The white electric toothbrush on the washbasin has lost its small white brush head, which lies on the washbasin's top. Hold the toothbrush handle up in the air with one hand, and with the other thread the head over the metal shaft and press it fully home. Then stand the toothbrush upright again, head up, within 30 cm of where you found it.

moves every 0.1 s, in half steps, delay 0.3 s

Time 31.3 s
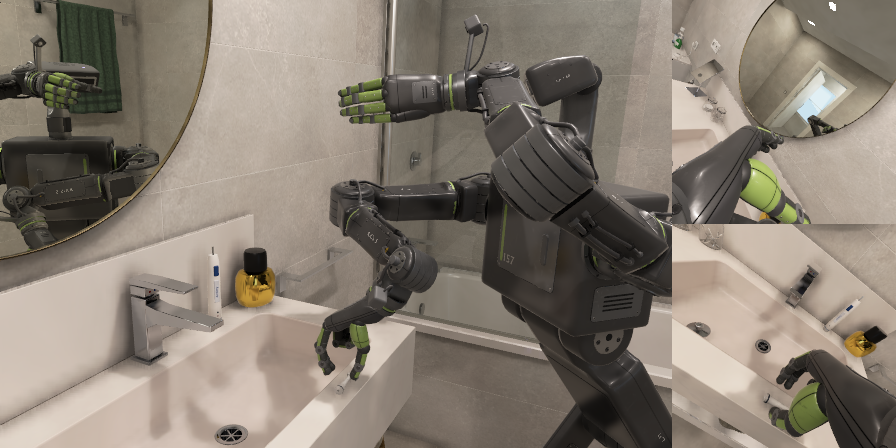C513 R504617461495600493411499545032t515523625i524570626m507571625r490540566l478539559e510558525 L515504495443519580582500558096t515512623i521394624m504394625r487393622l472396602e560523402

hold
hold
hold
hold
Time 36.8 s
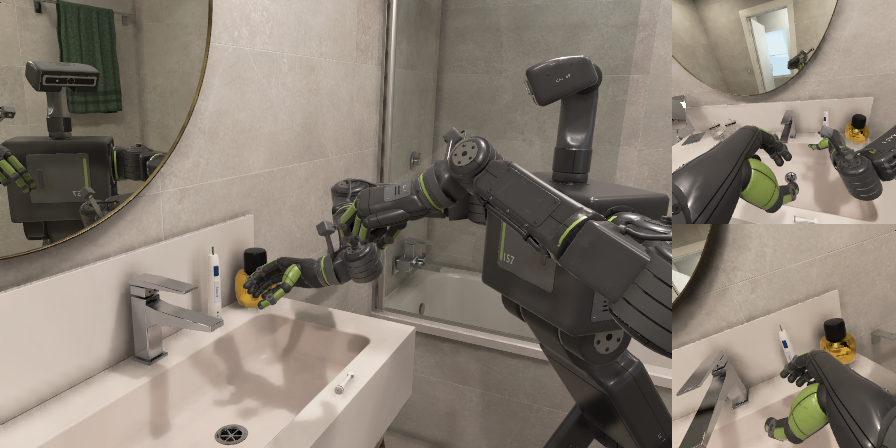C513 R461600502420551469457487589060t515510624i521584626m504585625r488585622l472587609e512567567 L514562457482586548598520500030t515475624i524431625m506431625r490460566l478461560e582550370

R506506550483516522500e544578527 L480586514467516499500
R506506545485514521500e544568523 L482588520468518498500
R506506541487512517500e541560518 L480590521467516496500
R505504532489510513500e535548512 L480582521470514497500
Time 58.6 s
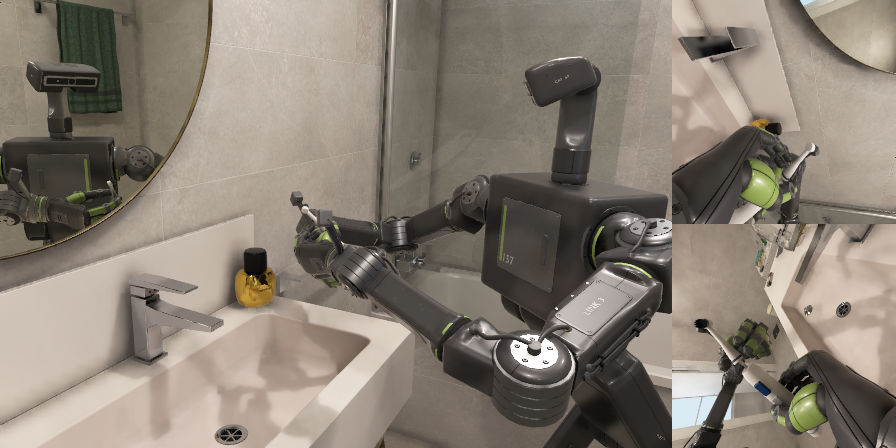C513 R506585509571491431444552435021t514528624i521563626m504564625r487563622l472561610e547597600 L495568500514474596586455475026t515473624i524433625m507433625r490459565l479461559e560584393

L502486511505496504500t500497500i500503500m500503500l501500500
L503490505t501490497i499504499m500505498r500500499l500500499
Lt500503501i500500501m500499501r500500501l500500501
Lt501492498i499504499m500504499r500500499l500500499
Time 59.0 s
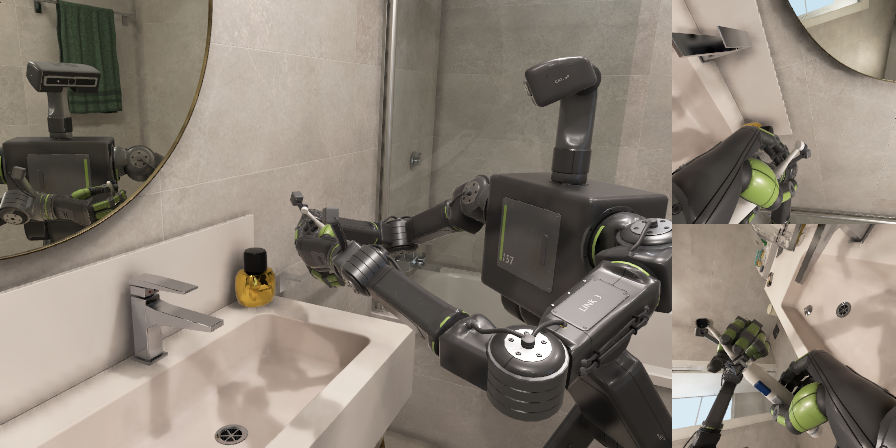C513 R506585509571491431444552435021t515528624i521563626m504564625r487563622l472561610e547597600 L494564503511470595589460477019t515469623i524435625m506436624r490459566l479461559e559583394

Lt500502502i500502501m500502502r500500501l500500501
Lt500499502i500503501m500503501
Lt499500502i501503501m500504501
Lt500496500i500506500m500506500
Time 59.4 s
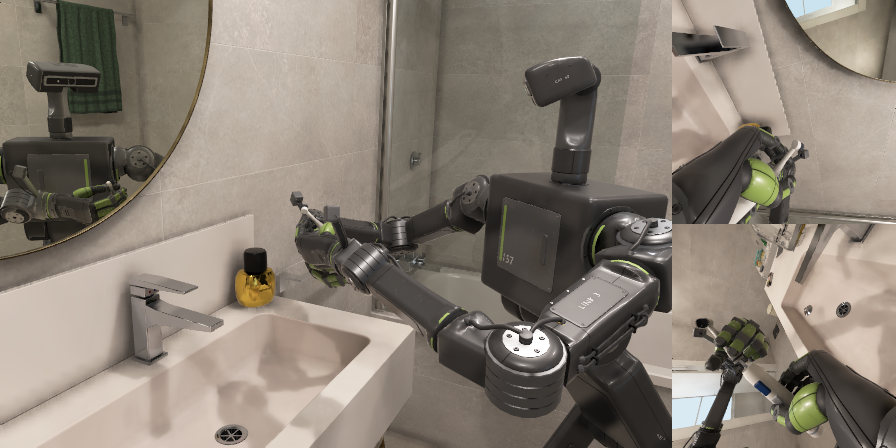C513 R506585509571491431444552436021t515528624i521563626m504564625r487563622l472561610e547597600 L494563503511469595589460477011t516464623i523438625m506439624r490459565l478461559e559582395

Lt500494500i500506500m500506500
Lt500494500i500506500m500506500
Lt500495500i500506500
Lt500491497i499506498m499505498r500500499l501500499
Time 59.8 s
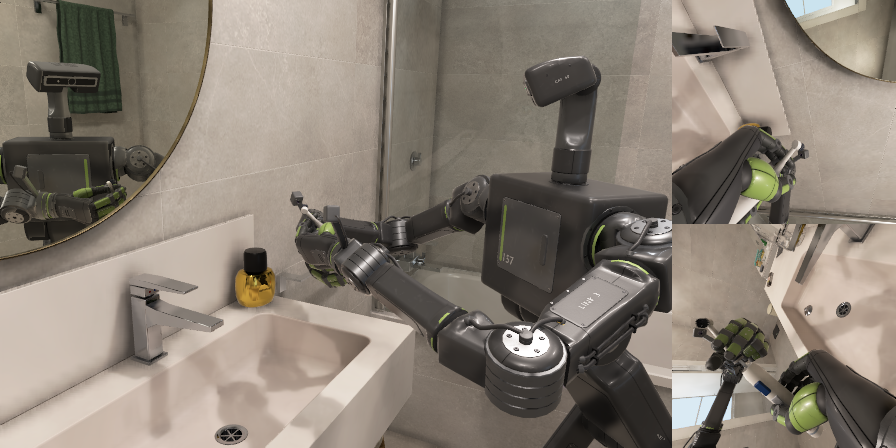C513 R506585509571491431444552435021t515528624i521563626m504564625r487563622l472561610e547597600 L494563503511469595589460477005t515463625i524443626m506444626r490459566l478461560e559582395

Lt502480491i497511495m499510494r500500497l501500498
Lt504468483i496516492m498516490l501500497
Lt505466481i495518491m498517490r500500497
Lt504470484i497517492m498514492r500500497l501500498
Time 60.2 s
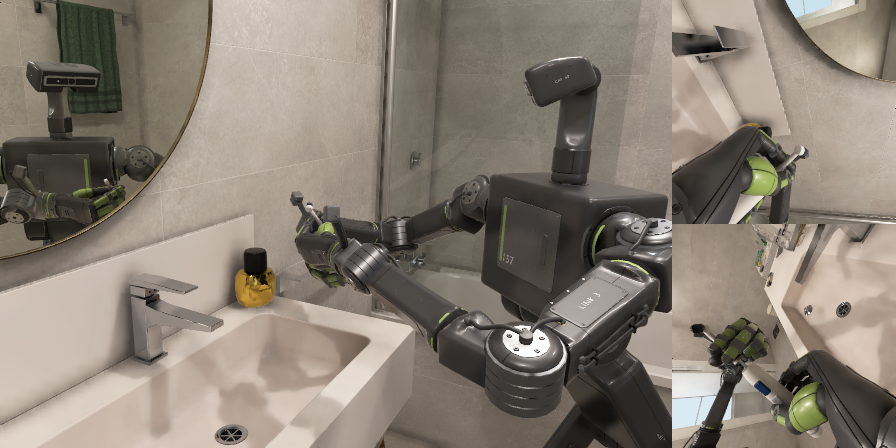C513 R506585509571491431444552435021t515528624i521563626m504564625r487563622l472561610e547597600 L494563503511469595589460477000t515457624i523449625m506449625r490459566l479461559e559582395

Lt503478490i499513495m499510495r500500497l501500498
Rt501517496i500490497m500494498r501497499 L502498499t501487495i497508497m499506497r500500497l500500498
Rt502528490i500484494m500491496r501495498 L500496500491506501500i496510496r500500497l500500498
Rt503534486i499481492m501489496 L501496502481512500500t502487494i497512495l500500498
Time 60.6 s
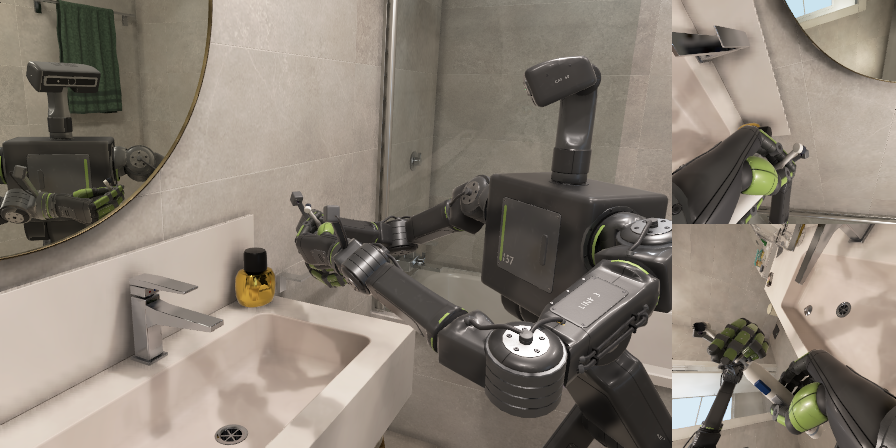C513 R506585509571491431444552436020t515528624i521564626m504564625r487563622l472561610e547597600 L494563503511469595589460477000t516454623i525450625m506452624r490459562l479460556e559582395

Rt503535485i499479492m501488495l500499500 L503496501477514500500t502486494m500504498r500499497l500499498
L503496501479514501500t502485493m500505497l500499498
L504498500487508501500t502484493i496513494
L505500501r500499499l500499499
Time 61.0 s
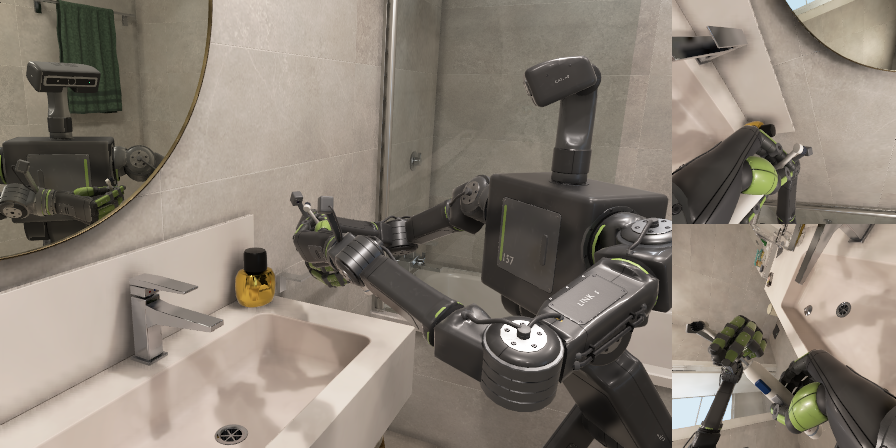C513 R506585509571491431444552436019t516529624i520563625m504563625r488562621l472561610e547597600 L494564504516478596587458476000t516453623i524448626m505454623r490460559l479460553e558580395

L507502500501500502500t502483492i495513494m499506497
L507504500503500501500i494513494r499499499l500499499
L507506500t503482491i495514494m500506496r499499499
L507504500t505480490i496516493m501506496
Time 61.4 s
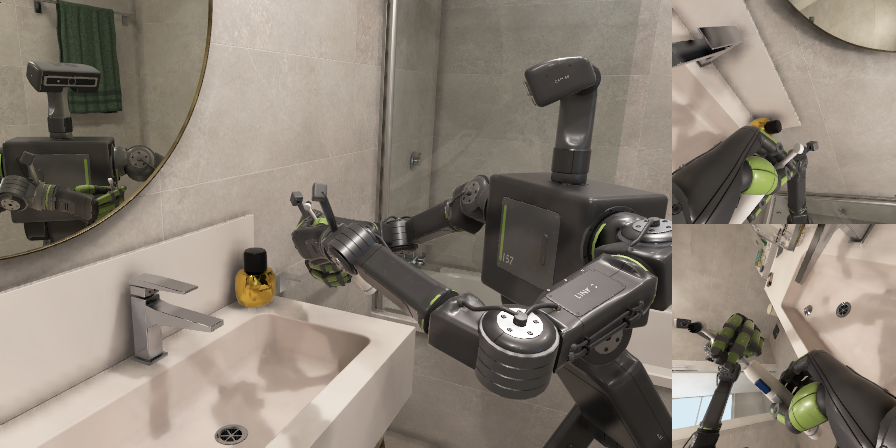C513 R506585509571491431444552435019t516529624i521563625m504563625r488562621l472560610e547597600 L494564504521486597586456475000t516453623i526449625m506454623r490458557l478459551e556577396

L506504499m500507496r500499500
L506504499t502478489i492516492
Lt503475487i491518491m498509495
Lt505473485i492520490m499509494
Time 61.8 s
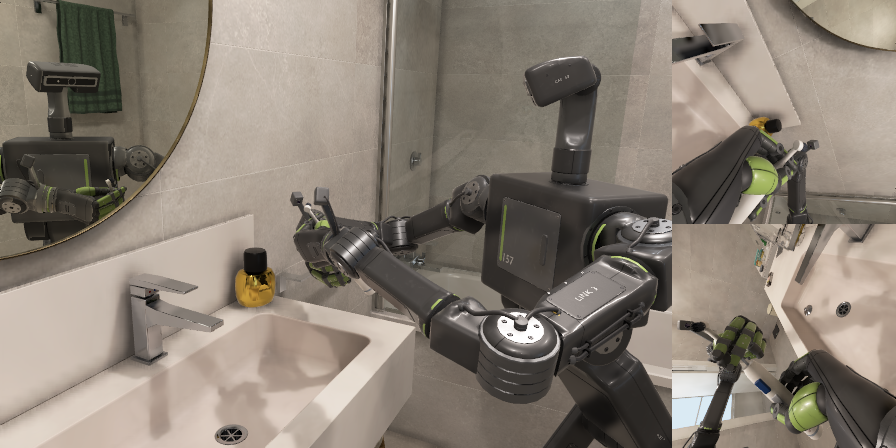C513 R506585509571491431444552436019t516529624i521563625m504563625r488562621l472560610e547597600 L495565504521485597586456474000t518453623i527450625m507455623r490457556l478458551e556578396

Lt506471483i493522488m499510493
Rt501534486r500496499
Lm499509494
L505502501494506494500
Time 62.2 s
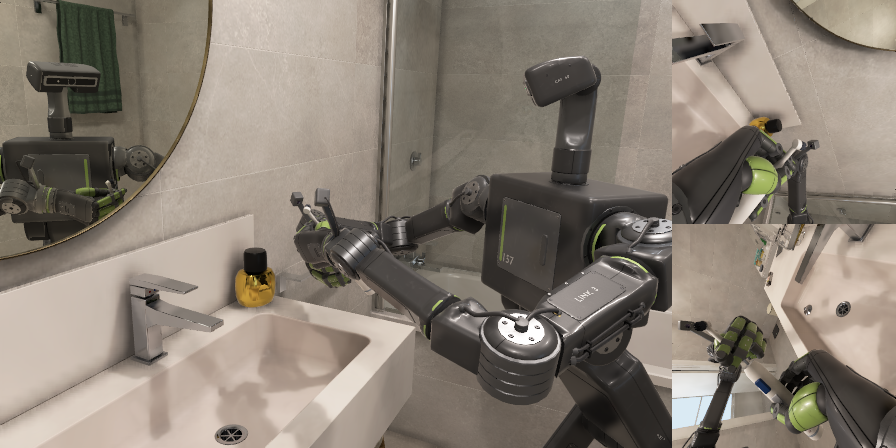C513 R506585509571491431444552436019t516530624i521564626m504563625r488562621l472560610e547597600 L495566504521485597586456475000t517451622i525449626m506456622r490457556l478458551e557578396

L504502502488512488500
L503500501489512486500t506472484m499509494
L505500501492510486500i493523488
L505502501491508496500
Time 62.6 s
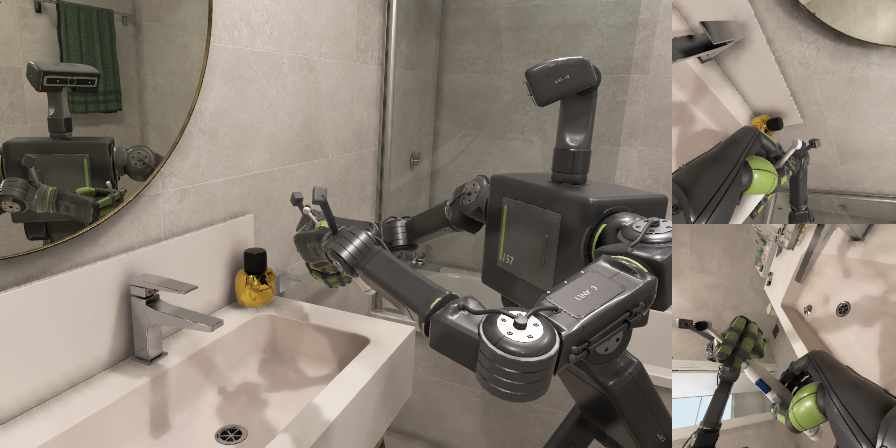C513 R506585509571491431444553436019t516530624i521564626m504563625r488562621l472560610e547597600 L495566504523487596584453473000t516451622i524450625m505457622r490457556l478458551e556578396

L506502499492506507500t505472484i493524487
L507502500500500507500m499509495
L506502499505496501500
L506502499506496499500
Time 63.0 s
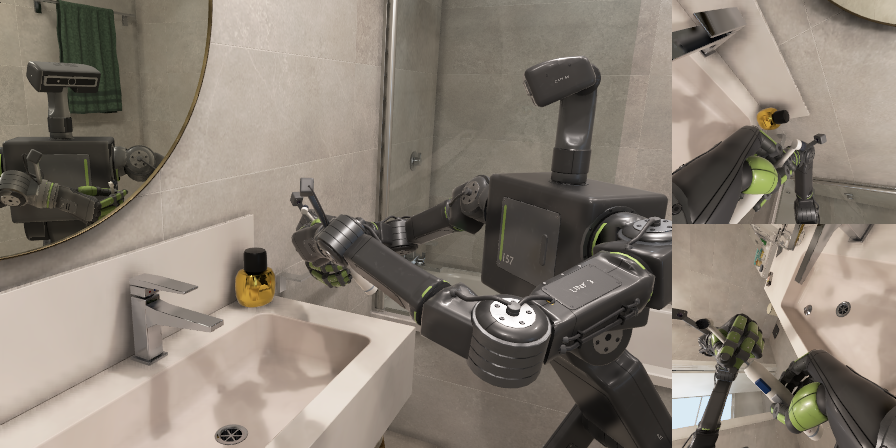C513 R506585509571491431444552436019t516530624i521564626m504563625r488562621l472560610e547597600 L495566505529493595580447471000t517451622i524449626m506456622r490457556l478458551e554574398

hold
hold
L505504501496490498500i493525486
L505504501493480497500e502448480
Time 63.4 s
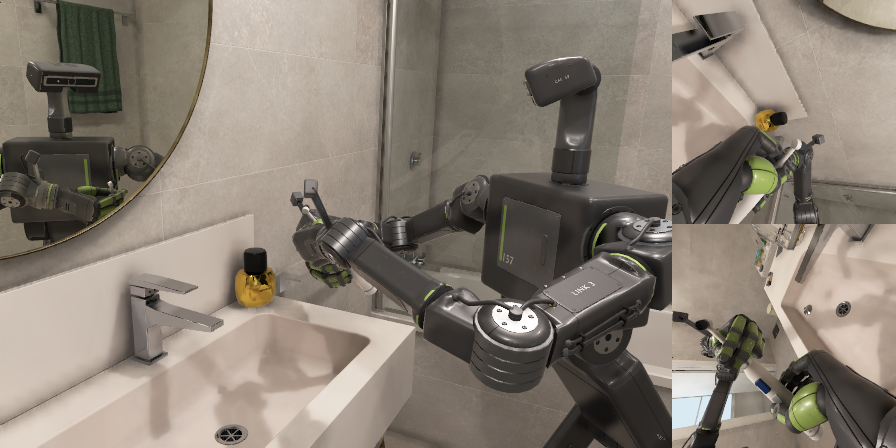C513 R506585509572491431444553436019t516530624i521564626m504563625r488562621l472560610e547597600 L496566505528491596581449472000t516451622i524449626m505457622r490457556l478458551e555576398

L507502500495482499500
L510504501497488499500
L510506501
L510508501
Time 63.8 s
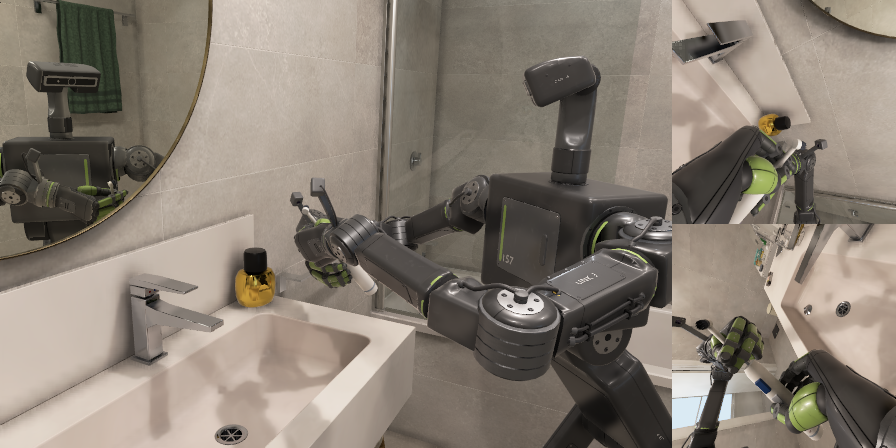C513 R506585509572491431444553436019t516530624i521564626m504563625r488562621l472560610e547597600 L495566505519493598583448481000t516451622i524450626m505457622r490457556l478458551e555570395

L508510502
L509512504i493526485
L511510503m499508495
hold
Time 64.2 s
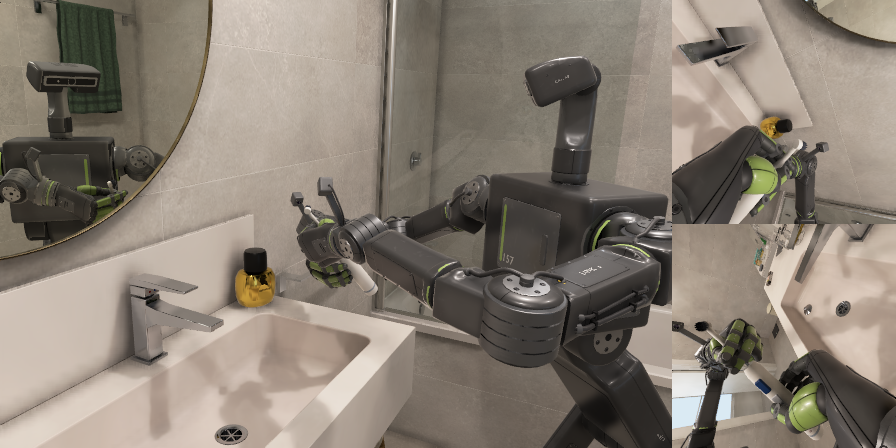C513 R506586509572491431445553436019t515530624i521564626m504563625r488562621l472560610e547597600 L496566505515494599584448484000t516451622i524450626m505457622r490457556l478458551e556565394

Lm499507495
Lm499507496
Lt505473484
L504502500
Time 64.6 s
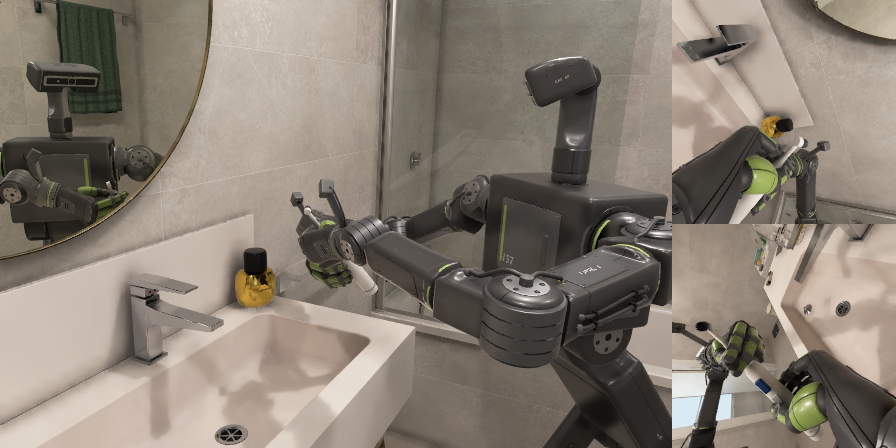C513 R506586509572491431445553436019t515530624i521564626m504563625r488562621l472560610e547597600 L496567505515494599584448484000t516451622i524449626m506457622r490457556l478458551e556565394

L502500499t504479489i494520490m499505497
L502498499t501493497i498507497m500502499
L503500498t499501500i500499500m500499500
Lt498503500i499499499m500497499
Rt500533485i499478491 Lt499505500i499497499m500495500
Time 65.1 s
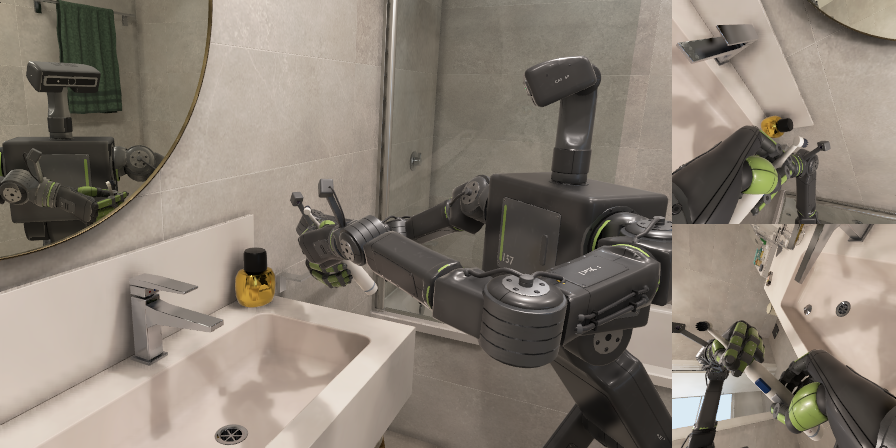C513 R506585509572491431445553436019t516530624i521564626m504563625r488562621l472560610e547597600 L496567505515494599584448484000t517451622i524449626m506457622r490457556l478458551e556565394

Lt498521501i499488499m501479502r500502503l501502504
Lt498525502i500488500m501478504r500503504l500501503
Lt497517502i499491500r500500505l501502505
Lt499505501m499494501r500500503l500501503
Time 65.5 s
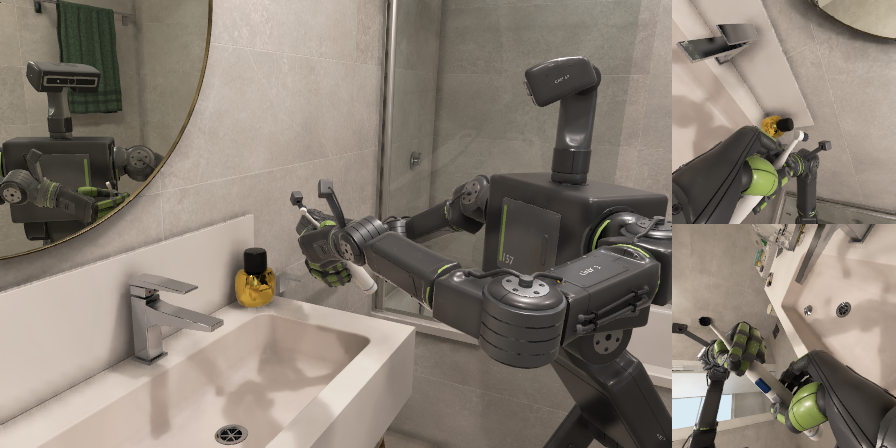C513 R506585509571491431444552436019t516530624i521564626m504563625r488562621l472560610e547597600 L496568505515494599583447484000t517452622i525445626m506455621r490457556l478458551e556566394

Ll500500503
Lr500500502l500500503
L502496496505498501500r500500502l501500502
L501496495513498502500r500500502
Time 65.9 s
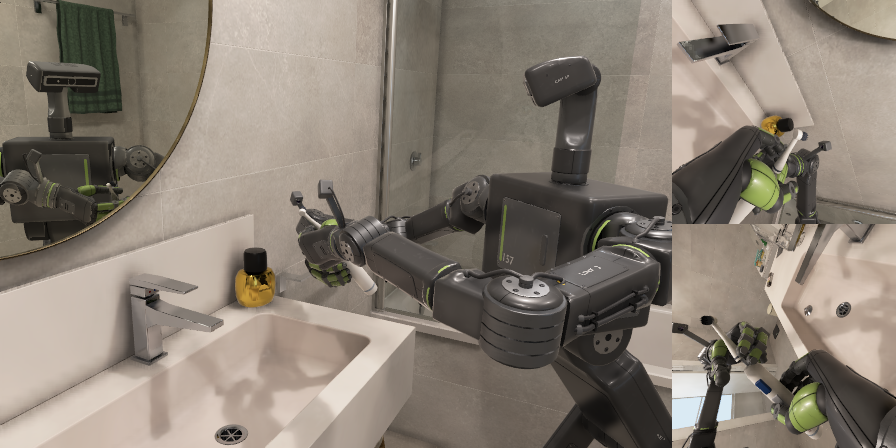C513 R506585509571491431444552436019t515529624i520563625m504563625r488562621l472560610e547597600 L496568505515494599583447484026t515474624i524433625m506433625r490459562l478461556e556566394

L499496491519498500500r500500502l501500501
L497494490524496502500
L496494489527494502500
L497494488528494504500r500501501
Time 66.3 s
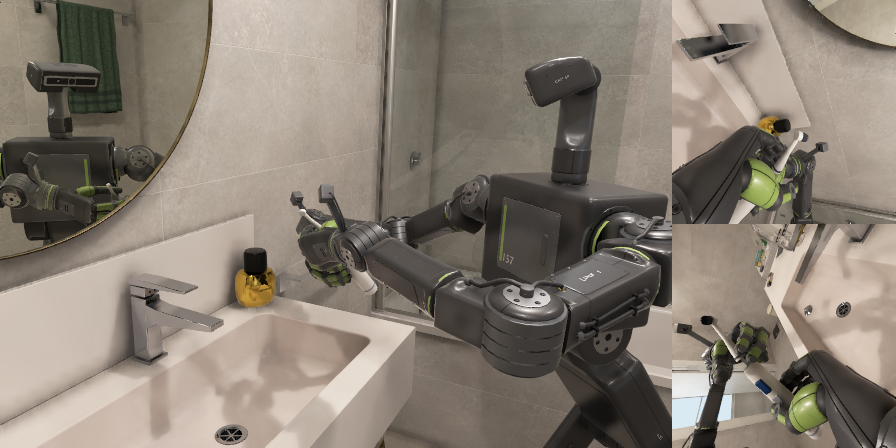C513 R506585509571491431444552435019t515529624i520563625m504563625r488562621l472560610e547597600 L496567505514488598584449482026t515474624i524433625m506433625r490459564l479461559e556568393

L498496489528494504500
L499496491524496502500
L498496492518496503500
L499496494513498502500
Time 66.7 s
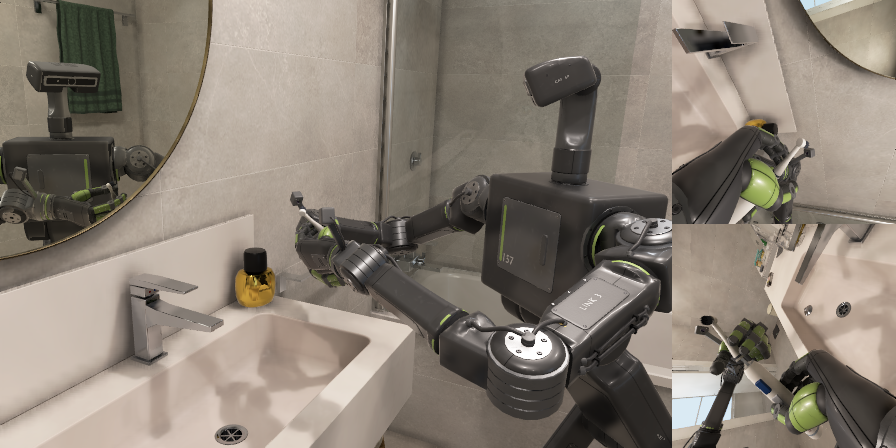C513 R506585509571491431444552436019t515529624i520563625m504563625r488562621l472560610e547597600 L494566502511469594586455476026t515474624i524433625m506433625r490459565l479461559e559582394

hold
L503498498503500501500
hold
hold
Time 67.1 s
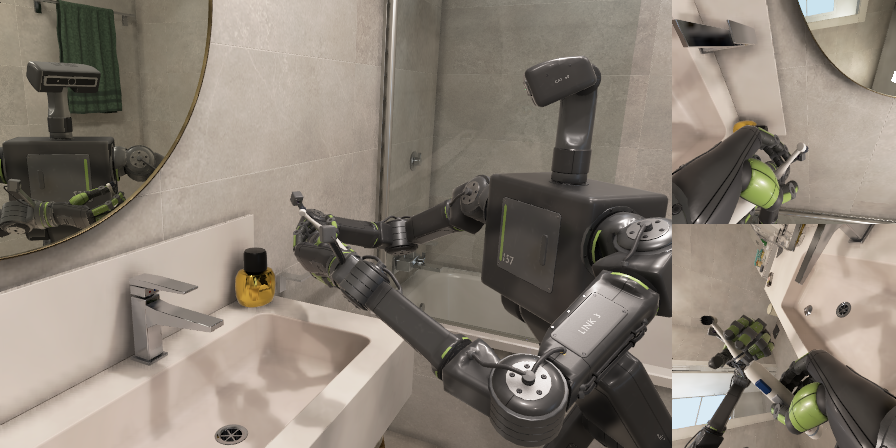C513 R506585509571491431444552436019t515529624i520563625m504563625r488562621l472560610e547597600 L493565501509458590587459472026t515474624i524433625m506433625r490460566l479461559e562594398

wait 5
L503496501502500496500t500499500i500501500
L501496502503500493500
L501494502504500491500t501493498i500504499m500503499r500500499
L501494502506500490500t500499500i500501500m500499500r500500501
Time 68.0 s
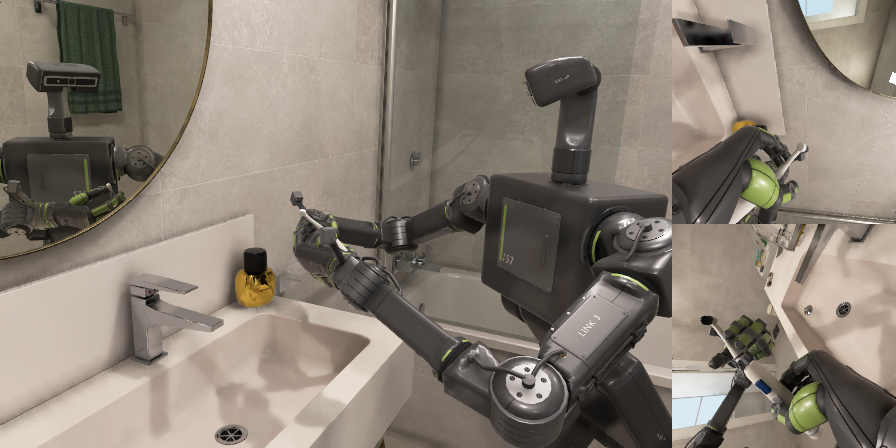C513 R506585509571491431444552435019t515529624i520563625m504563625r488562621l472560610e547597600 L493565501509457590587460472026t515474624i524433625m506433625r490460566l479461559e562596399

L501496502504500491500t500493498i500503499m500503499r500500499l500500499
L501496502503500493500t501486496i499507498m500506498r500500497l500500497
Lt502479493i499511497m500510497
Lt499508502i500497501m500498501r500500502l500500501
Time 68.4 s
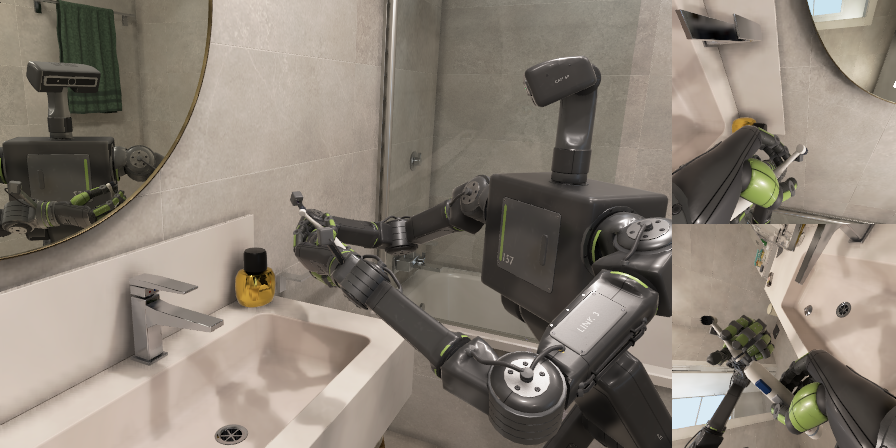C513 R506585509571491431444552435019t515529624i520563625m504563625r488562621l472560610e547597600 L493564501506454589584455471020t516470624i524435625m506434624r490460566l479461559e562594398

Lt499509504i501498502m500500502
Lt499513504i501499502l500500502
Lm500503501
Rt500533486 Li500505500m500504501
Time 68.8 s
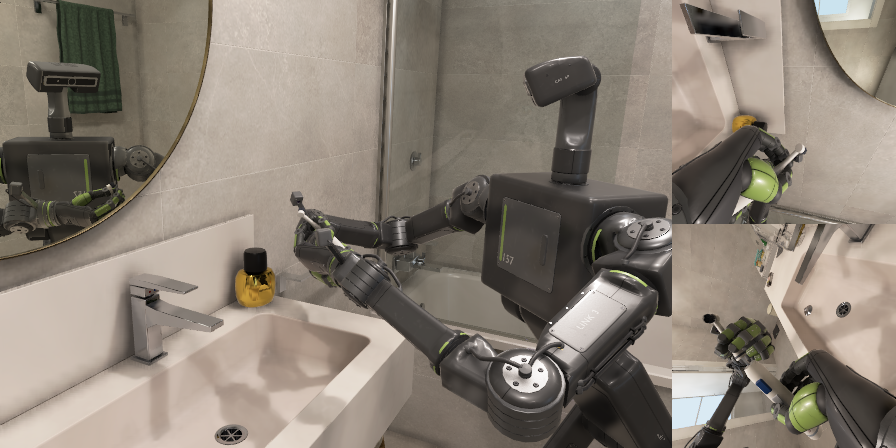C513 R506585509571491431444552436019t515529624i520563625m504563625r488562621l472560610e547597600 L492564502505452588583453470001t516457620i523442623m506440623r490460564l479461557e561593398

Li500505500m500504500
Li500505500m500505500
Li500505500m500505500
Li500505500m500505500
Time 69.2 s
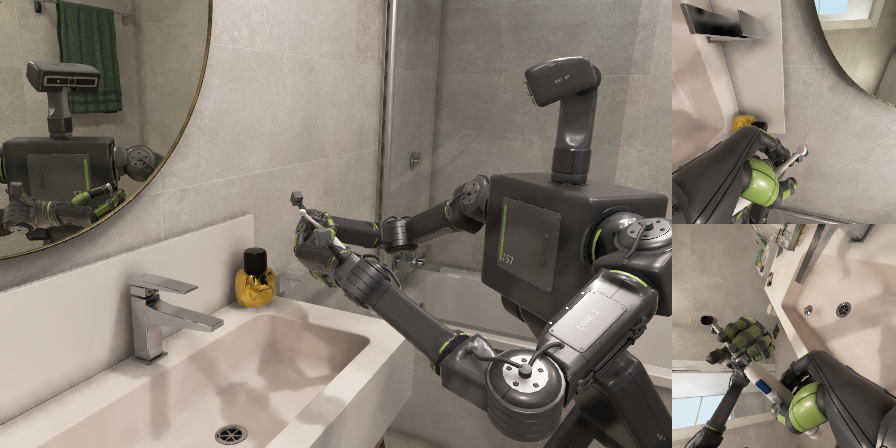C513 R506585509571491431444552435019t515529624i520563625m504563625r488562621l472560610e547597600 L492564502505453588583453470014t515469624i524442625m506441625r490460566l478461559e561593398

Lt500496499i499502499m500501499
Lt501484496i498507497m500506497r500500498l501500499
Lt500495500i500501500m500502500r499500500l501500500
Lt500499501i501499501r500500501
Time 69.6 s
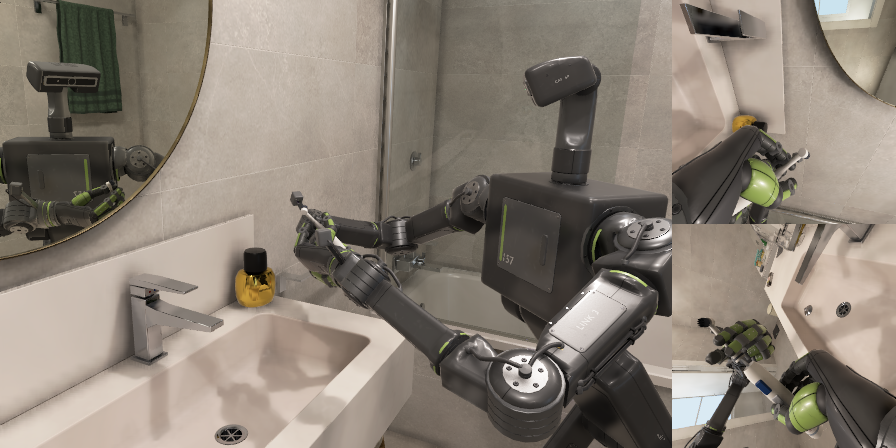C513 R506585509571491431444552435019t515529624i520563625m504563625r488563621l472560610e547597600 L492564502505453588583453470008t515470624i524448626m506447625r490460566l478461559e561593398

Lt500500502r500500501
Lt500497501
Lt500496500
Lt500495500i500501500
